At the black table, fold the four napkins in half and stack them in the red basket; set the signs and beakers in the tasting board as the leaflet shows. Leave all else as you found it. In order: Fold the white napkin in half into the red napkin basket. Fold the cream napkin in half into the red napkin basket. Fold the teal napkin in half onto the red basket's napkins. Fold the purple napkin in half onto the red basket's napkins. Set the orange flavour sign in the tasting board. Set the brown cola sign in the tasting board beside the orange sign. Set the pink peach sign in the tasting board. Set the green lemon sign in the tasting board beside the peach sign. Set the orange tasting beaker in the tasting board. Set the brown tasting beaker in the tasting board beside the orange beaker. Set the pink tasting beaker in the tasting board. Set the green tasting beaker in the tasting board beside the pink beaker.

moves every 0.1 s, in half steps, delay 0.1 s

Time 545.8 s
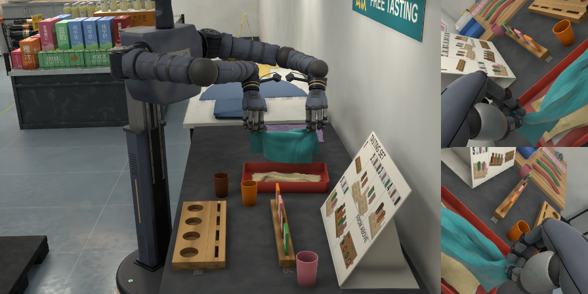C520 R532649698500600492509492401000t515542623i520557625m503555625r488551621l472553609e487588662 L579649695499600492523508597000t513454624i523445626m505442622r488450619l473435609e569605798

R504518505501498502500e501530504 L505518509
R502518503503498500500e500526503 L503518508502498499500
R502518503502498499500 L502520506
R501518502502498499500 L502518506502498499500
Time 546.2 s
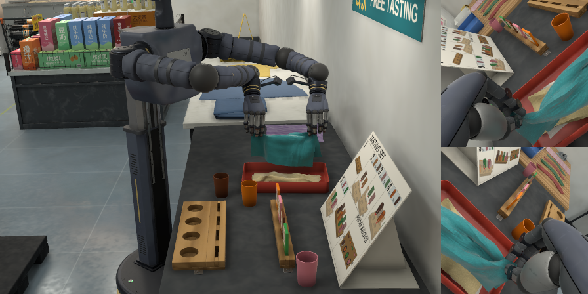C520 R533653699499600493511493401000t515542623i520557625m503555625r488551621l472553609e487593662 L580653697500600493521507598000t513454624i523445626m505442622r488450619l473435609e568606799

R501520502502496499500 L502520506
R502520499e496524498 L501520504501498502500m500507496
R502522499e494534499 L501522502501498502500
R502522499503500500500e494530499 L500520500502498499500
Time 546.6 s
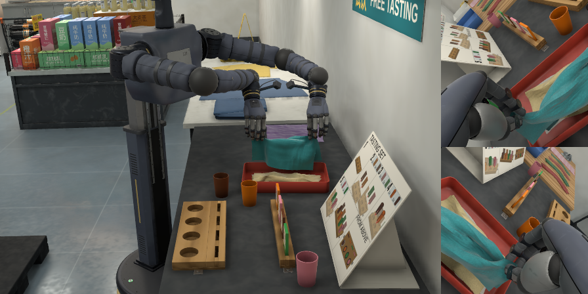C520 R533657699500600494513494401000t515542623i520557625m503555625r488551621l472553609e486596662 L581657698500600494519506598000t513454624i523445626m504442622r488450619l473435609e568607800

R497520500e494526499 L497518500
R494518499e493526498 L493520498
R493518501500502500500 L492518496501502502500
R490518500500504500500 L491516495501504502500
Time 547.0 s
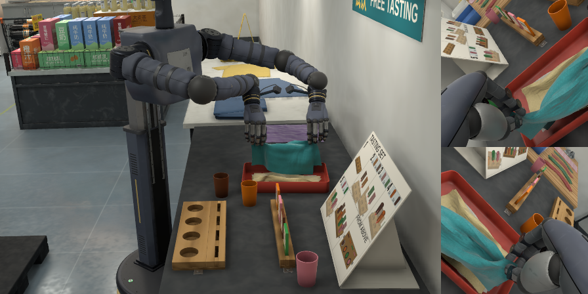C520 R533662699500600495513495401000t515542623i520557625m503555625r488551621l472553609e485603662 L580662698501600495519505598000t513454624i523445626m504442622r488450619l473435609e567609800

R490516497500504500500 L489516493
R490514497502504499500 L489516493502504499500
R489516499 L491514492
R490516497501502502500 L491514492500504500500
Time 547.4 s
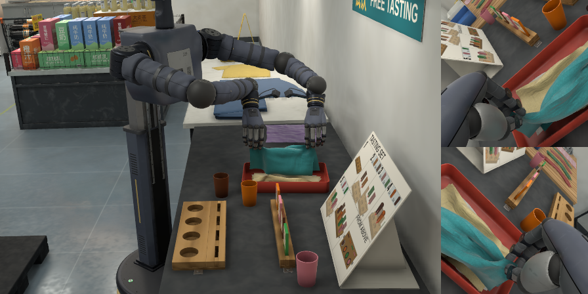C520 R531665699500600495510495401000t515542623i520557625m503555625r488551621l472553609e484605662 L578665697500600496521504598000t513454624i523445626m504442622r488450619l473435609e567611798

R492516496501504502500e498500497 L491516492
R494516495e499492496 L494518489502502499500
R498516491e499492496 L496518488503502500500
R499516488502502499500e498494494 L497516487
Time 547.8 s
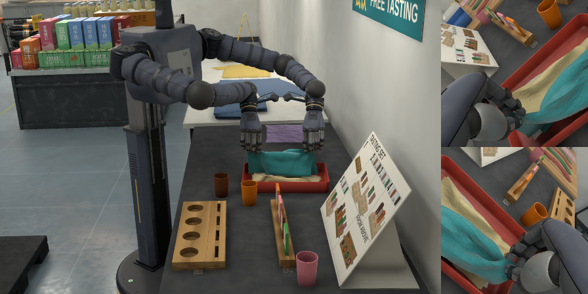C520 R529669698500600496508496400000t515542623i520557625m503555625r488551621l472553609e483606661 L577669695500600496523503597000t513454624i523445626m504442622r488450619l473435609e567612795

R499516486e495496491 L499516486
R498514484 L499514483
R499512483501500502500 L498512481502502499500
R499512483 L499512483
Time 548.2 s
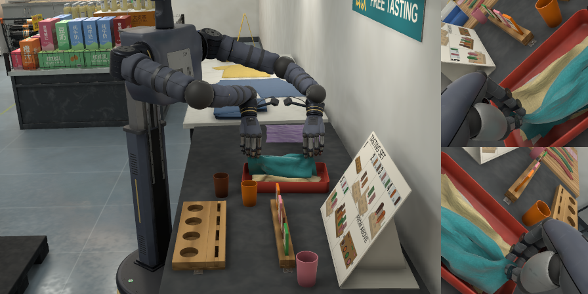C520 R529672695500600497507497400000t515542623i520557625m503555625r488551621l472553609e482605659 L576672691499600497524503597000t513454624i523445626m504442622r488450619l473435609e566614791

R499512483 L498512481
R498512481502500499500 L501512482
R498512481 L500510480502500499500
R498512481502500499500 L500510480
